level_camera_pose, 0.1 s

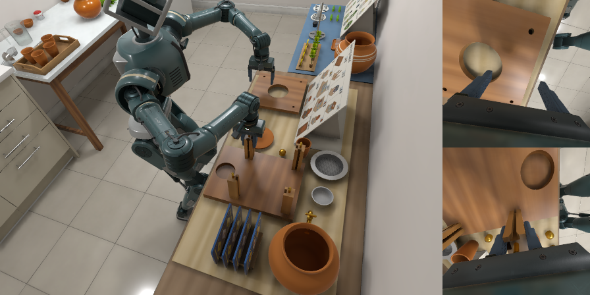R 31 832 688, 0 100 0, -94 0 35, 32. L 116 871 1116, 1 100 0, -94 1 34, 96. Base. Camera 955, -7 78 63, 100 9 0
R508708422500600500406500535032 L529718529501600500406501534096 B500500500

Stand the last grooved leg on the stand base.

R508708422500600500406500535046
